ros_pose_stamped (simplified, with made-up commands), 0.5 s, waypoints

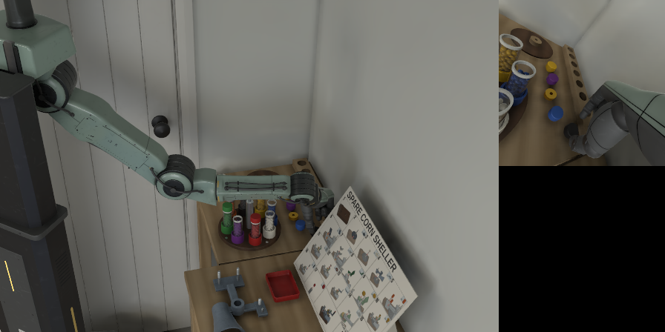R 481 -583 55, 4 -11 -99, 100 4 4, 23, tips 20 27 149, 20 86 150, 8 52 89, -14 49 80. Base. Camera -1024 -1097 1415, 72 36 -59, 45 -89 1
pose: {position: {x: 0.4812, y: -0.5828, z: 0.0551}, orientation: {x: 0.694, y: 0.718, z: -0.025, w: 0.056}}
gripper: {position: 0.0233}
thumb: {thumb_x: 0.0196, thumb_y: 0.0266, thumb_z: 0.1487}
index: {index_x: 0.0198, index_y: 0.0859, index_z: 0.1499}
middle: {middle_x: 0.0080, middle_y: 0.0521, middle_z: 0.0894}
ring: {ring_x: -0.0137, ring_y: 0.0486, ring_z: 0.0797}
base: {forward: 0.0000, left: 0.0000, turn_left: 0.000}

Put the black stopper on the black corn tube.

pose: {position: {x: 0.4820, y: -0.5836, z: 0.0435}, orientation: {x: 0.683, y: 0.727, z: -0.028, w: 0.059}}
gripper: {position: 0.0231}
thumb: {thumb_x: 0.0196, thumb_y: 0.0276, thumb_z: 0.1487}
index: {index_x: 0.0193, index_y: 0.0859, index_z: 0.1499}
middle: {middle_x: 0.0079, middle_y: 0.0524, middle_z: 0.0894}
ring: {ring_x: -0.0137, ring_y: 0.0485, ring_z: 0.0795}
base: {forward: -0.0001, left: 0.0000, turn_left: 0.000}
